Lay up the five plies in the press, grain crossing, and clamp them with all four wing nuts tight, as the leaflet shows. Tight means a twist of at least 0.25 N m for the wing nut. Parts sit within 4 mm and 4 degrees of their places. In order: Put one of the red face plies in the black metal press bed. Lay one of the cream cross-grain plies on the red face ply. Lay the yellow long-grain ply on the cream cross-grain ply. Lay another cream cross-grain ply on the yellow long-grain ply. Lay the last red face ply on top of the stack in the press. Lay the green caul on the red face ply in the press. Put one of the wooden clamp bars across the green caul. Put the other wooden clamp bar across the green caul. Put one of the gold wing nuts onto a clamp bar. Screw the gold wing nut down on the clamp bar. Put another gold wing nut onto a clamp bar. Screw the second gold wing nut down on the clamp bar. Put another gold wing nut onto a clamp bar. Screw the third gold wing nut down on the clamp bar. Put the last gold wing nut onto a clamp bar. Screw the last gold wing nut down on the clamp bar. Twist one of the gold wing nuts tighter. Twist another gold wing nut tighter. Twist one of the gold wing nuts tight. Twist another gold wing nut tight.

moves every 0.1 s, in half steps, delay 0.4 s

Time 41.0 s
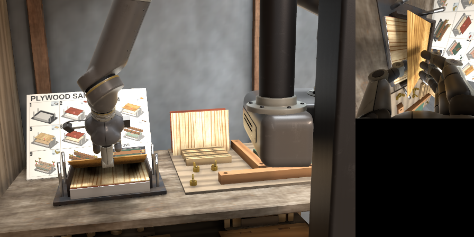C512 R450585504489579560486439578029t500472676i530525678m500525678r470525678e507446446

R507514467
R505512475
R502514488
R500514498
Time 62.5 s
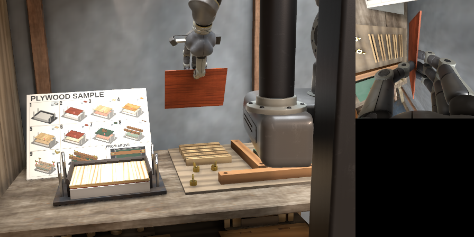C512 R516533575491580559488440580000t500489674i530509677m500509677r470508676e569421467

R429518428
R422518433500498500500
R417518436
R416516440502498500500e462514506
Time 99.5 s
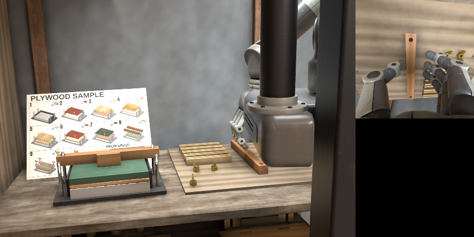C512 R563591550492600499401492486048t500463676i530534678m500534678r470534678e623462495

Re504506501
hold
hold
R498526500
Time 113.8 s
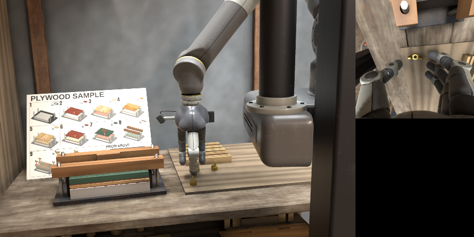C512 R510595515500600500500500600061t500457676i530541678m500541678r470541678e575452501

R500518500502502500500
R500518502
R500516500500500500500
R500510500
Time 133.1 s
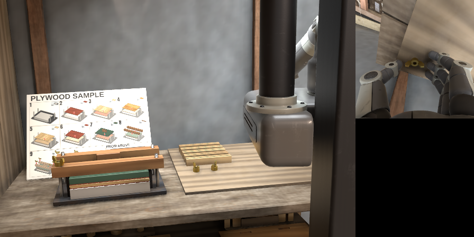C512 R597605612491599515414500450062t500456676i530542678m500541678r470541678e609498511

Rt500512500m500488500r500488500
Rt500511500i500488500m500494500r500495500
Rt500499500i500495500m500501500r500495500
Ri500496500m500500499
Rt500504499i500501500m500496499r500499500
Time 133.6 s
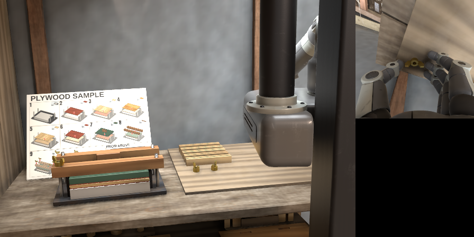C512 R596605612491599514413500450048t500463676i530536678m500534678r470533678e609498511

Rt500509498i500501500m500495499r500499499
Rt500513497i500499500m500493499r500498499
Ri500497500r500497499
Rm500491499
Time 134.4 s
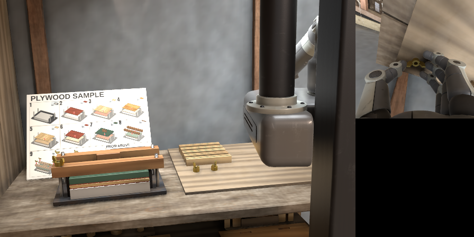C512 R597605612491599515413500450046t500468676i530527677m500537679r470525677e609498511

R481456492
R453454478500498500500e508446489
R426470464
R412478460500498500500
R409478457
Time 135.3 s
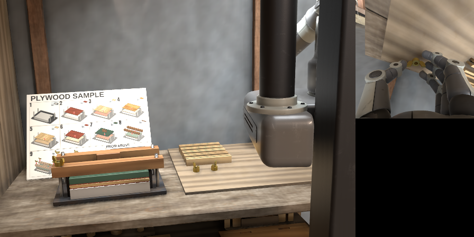C512 R579596604491598515414500449046t500468676i530526677m500537679r470524677e608480509

R409480457
R409478457500498500500
R409478457500498500500e462472496
R409480457
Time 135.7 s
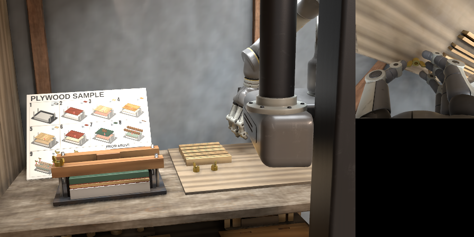C512 R559591594491598515415500447046t500468676i530526677m500537679r470524677e601470507

R408480459498498502500
R407482456498496502500
R407484456
R409484457500498500500
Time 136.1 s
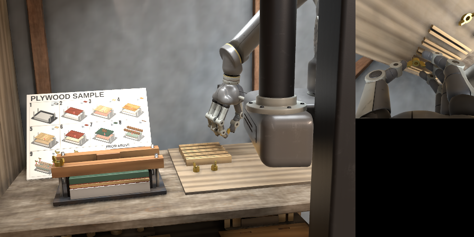C512 R541587585491598515416501446046t500468676i530526677m500537679r470524677e594465506

R409486457500498500500
R407488456500498500500
R407490456500498500500
R409490457500496500500
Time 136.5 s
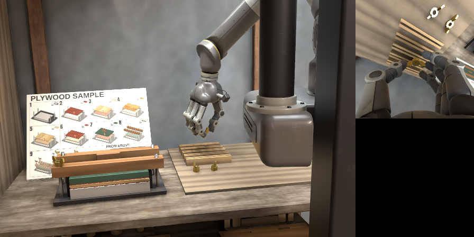C512 R518583574490599514417500445046t500468676i530526677m500537679r470524677e580459505

R409488457e448502493
R409488457e448504493
R407490456500498502500
R407490456t500506499
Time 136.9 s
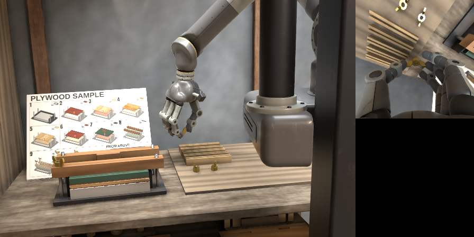C512 R500580565490599514417500444046t500468676i530526677m500537679r470524677e570457503

R407490454500498500500
R407490454
R407490456502496500500
R409488457t500508498i500499499m500488497
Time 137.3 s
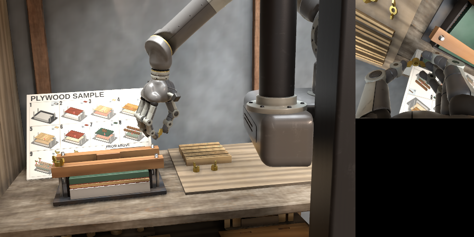C512 R477578554490599514419500442046t500468676i530526677m500537679r470524677e555458501

R409488457
R409490457500498502500
R407490456
R407490456500498500500e436534475
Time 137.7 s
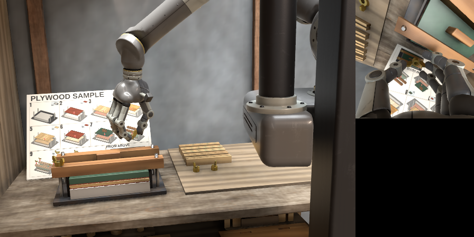C512 R459576545490599514420500441046t500468676i530526677m500537679r470524677e544460498

R407488454e434538472
R411488457502498500500
R416492460502496502500
R428498465
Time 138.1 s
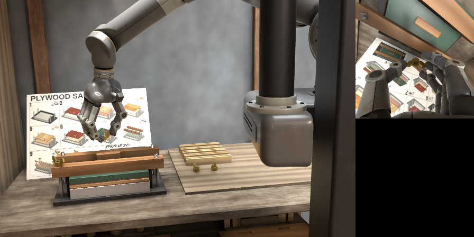C512 R439574536489598514420500440045t500468676i530525677m500536679r470524677e530465493

R453518478
R480532490
R496524499
R502506502
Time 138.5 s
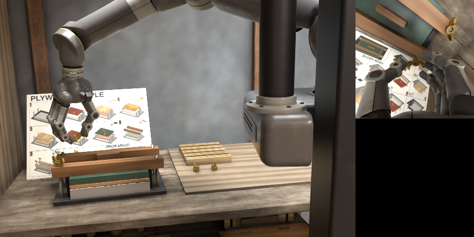C512 R417571525489598514422500438045t500468676i530525677m500536679r470524677e512476483

R502500500
R500500500500500500500
hold
hold
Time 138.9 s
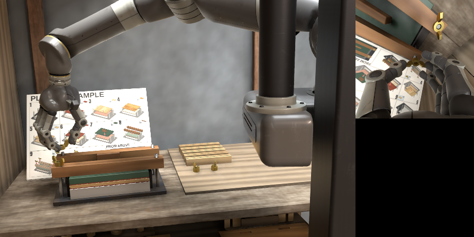C512 R412576523489598514422500438045t500468676i530525677m500536679r470524677e509480482

R502504500
R504510503
R504512503
R502508500
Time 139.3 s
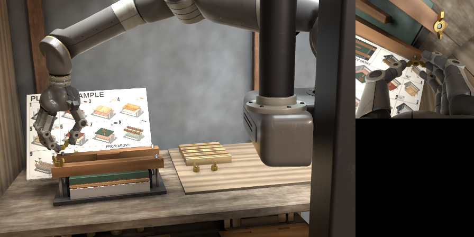C512 R412576523489598514422500438045t500468676i530525677m500536679r470524677e509480482

R500508500
R500508500
hold
hold
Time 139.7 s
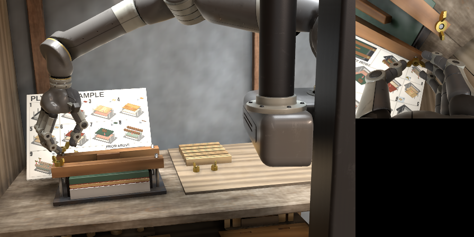C512 R413578523489598514422500438045t500468676i530525677m500536679r470524677e509481482

R500500500500516500500
R500500500500530500500
R500500500500536498500
R500500500500536498500
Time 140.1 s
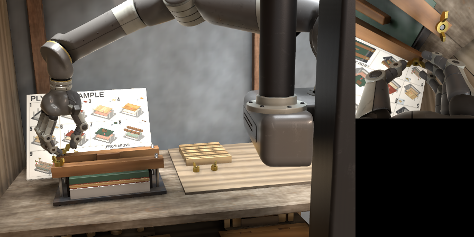C512 R413579523489598514422500438045t500468676i530525677m500536678r470524677e509482482

R500502500500536500500
R500500500500536500500
R500500500500536500500
R500502500502534498500
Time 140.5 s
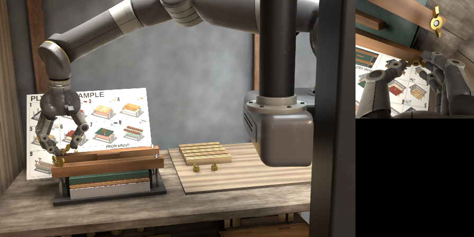C512 R413579523492599515411500454045t500468676i530525677m500536678r470524677e507482480

R500500500502520498500
R502500500500506500500
hold
hold
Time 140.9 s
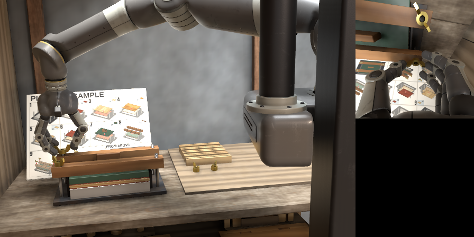C512 R413579523497599517401500483045t500468676i530525677m500536678r470524677e503485476

Rt500506499m500491499
Rt500502500m500497500
Rt500499500i500501500m500501500r500501500
Rt500498500i500502500m500502500r500503500
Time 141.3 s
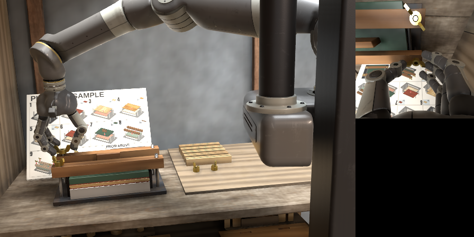C512 R413579522498598517401500489045t500468676i530525677m500537678r470524677e503485476

R500502500t500496500i500504500m500503500r500504500
Rt500495500i500505500m500504500r500505500
Rt500490500i500513501m500509500r500514501
Rt500492500i500512502m500506500r500513501
Ri500510501m500501500
Rm500496499r500505500
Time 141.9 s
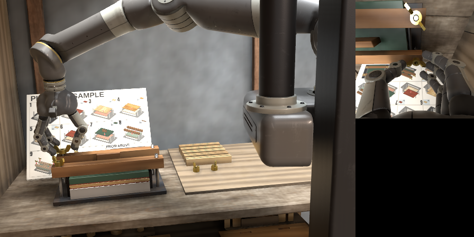C512 R413580523498598517401500489052t500465676i530527677m500540679r470527677e503485476

R499498504500500502500
R488496520499498514500m500497500
R477494534498496528500
R475490523499496535500e551472549
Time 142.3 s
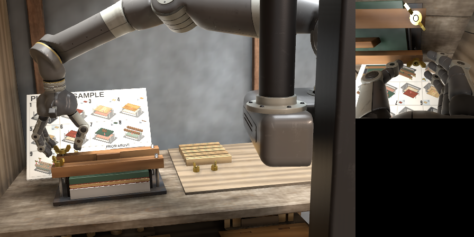C512 R413580523498598517401500489065t500457676i530540678m500545679r470540678e503485476

R478488500499496535500
R493488472498496530500
R517490455499498526500
R513494447498498520500
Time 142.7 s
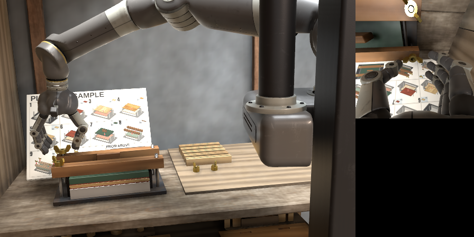C512 R410579526488598517401490487062t500457676i530541678m500542678r470542678e507484480

R485496444
R453500462
R436502493t500501499
R450502526
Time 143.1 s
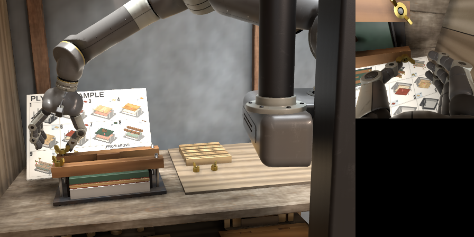C512 R409577521464592516407466485062t500456676i530541678m500541678r470542678e520470488

R475500554t500503499
R506500560
R541500551t500502500
R560500527
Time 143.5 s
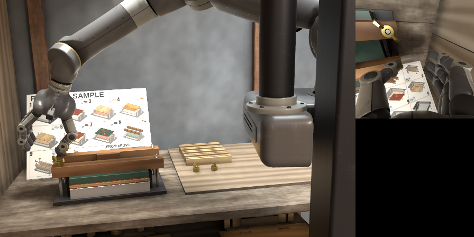C512 R399577516463592514408465485064t500454676i530541678m500541678r470542678e513477484

R564504497
R547508463t500494501
R509502437t500494501e506468489
R473500441t500495501e480496480
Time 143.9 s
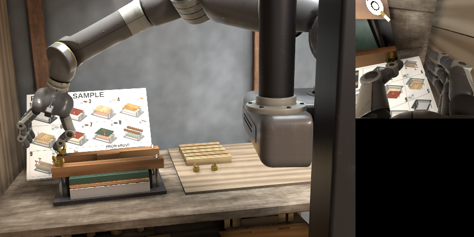C512 R401576525462592514408464486056t500462675i530541678m500541678r470542678e517477488

R446500466t500497501e460526477
R442502503
R452502535t500502500
R480500557t500503500
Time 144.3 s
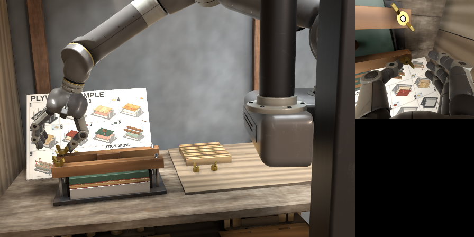C512 R408577519462591515408464485061t500457676i530541678m500541678r470542678e521470488

R517500565t500503500
R547500550t500502500
R565500522t500499500
R560506488t500495500
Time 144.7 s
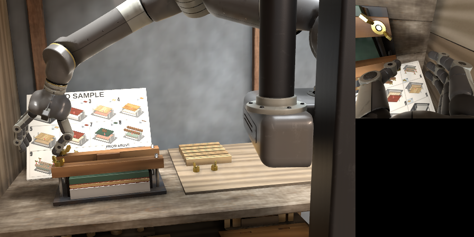C512 R397577517463592514408465485065t500453676i530541678m500541678r470542678e512478484

R538506453t500494500
R501500437t500495500
R464500446t500496500
R444502476
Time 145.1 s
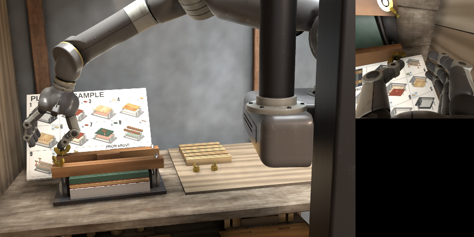C512 R406577526462591515408464485058t500460676i530541678m500541678r470542678e520474489

R440502514
R459500541t500502500
R491500564t500504500
R526500562
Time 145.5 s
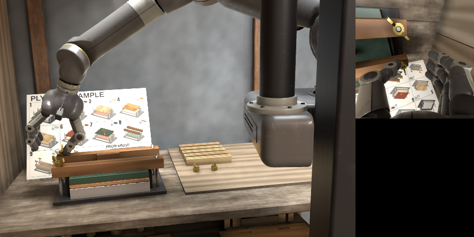C512 R404577515462591514408464485065t500453676i530541678m500541678r470542678e516473485

R554500544t500501500e546480536
R565502513e553458531
R559506480t500494501e544448515
R529504449t500493501e521456496
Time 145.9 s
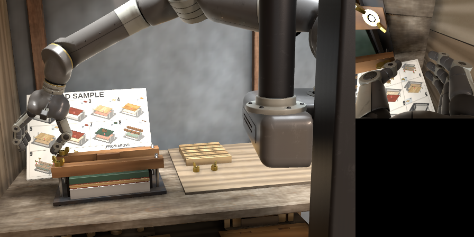C512 R397578522463592514408465486062t500457676i530541678m500541678r470542678e513481486

R489500436e488478479
R459500453t500496500e466508475
R440500484t500499500e457538479
R445500521t500501500
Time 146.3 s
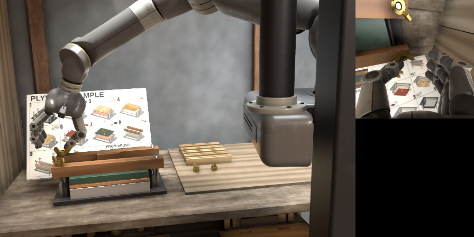C512 R409578523462591515408464485060t500458676i530541678m500541678r470542678e521471489

R465500550t500503500
R499500563t500504500
R535500556
R543500539t500501500
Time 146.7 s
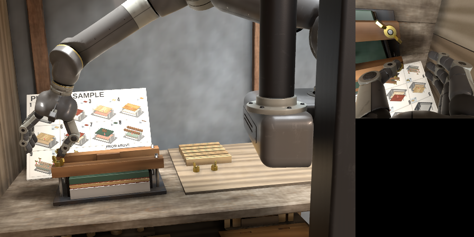C512 R401578515462592514408465485067t500451676i530541678m500541678r470542678e515474485

R530502524t500497501
R514506513t500494501
R504504503t500494501
Rt500494501
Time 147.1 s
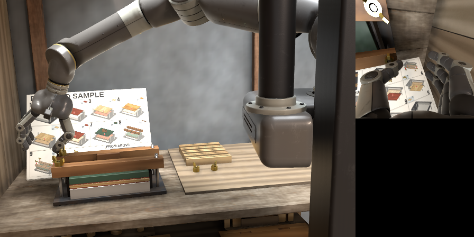C512 R400577524462592514408464486057t500461675i530541678m500541678r470542678e515479488

R512486500500498500500t500494500
R532460504498492498500
R553444509499484496500t500497500
R575450513500480492500t500501500
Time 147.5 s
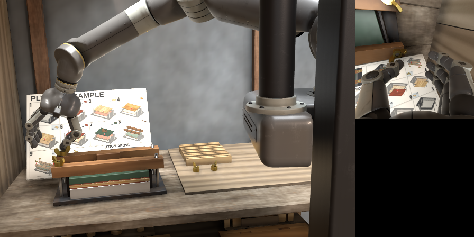C512 R402578527462592514408464485060t500458676i530541678m500541678r470542678e516479488

R589472514500476490500t500502500
R597494516498476489500e573472533
R603508517498476489500t500502500e573482533
R605512515500476490500e572480527
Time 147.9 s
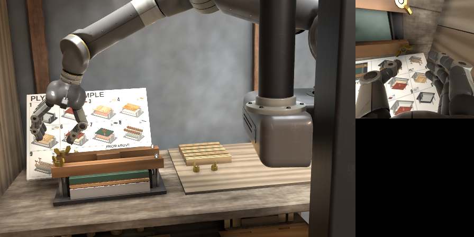C512 R411569528463592511409467477064t500454676i530541678m500541678r470542678e526470492

R603512513500476490500
R603512515500476490500
R605514517500476488500
R605514515500474488500
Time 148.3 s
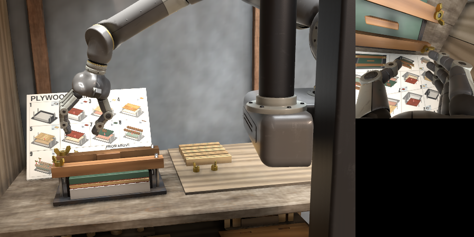C512 R432568532469595505412473461063t500455676i530541678m500541678r470542678e542464499

R603512515500474490500
R603512515500476490500
R605514515502476490500
R603514515502476490500e558492504
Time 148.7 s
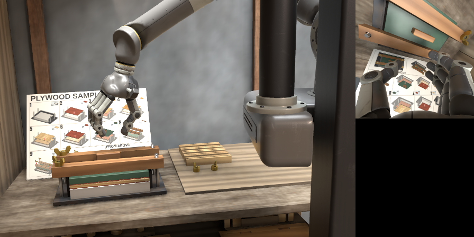C512 R454571535475597502419480445062t500456676i530541678m500541678r470542678e556460502

R603512513500476488500e556496503
R602512513500476488500
R599512514500478490500
R601512515502478490500
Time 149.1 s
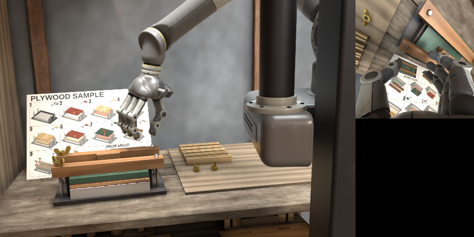C512 R474574538481598499429485431062t500456676i530541678m500541678r470542678e566457503

R601516515502476490500
R598520512500476490500
R591532513502476488500
R582550511504476491500
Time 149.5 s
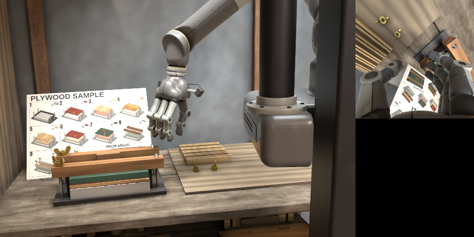C512 R500577542489599497443492418062t500456676i530541678m500541678r470542678e582455502

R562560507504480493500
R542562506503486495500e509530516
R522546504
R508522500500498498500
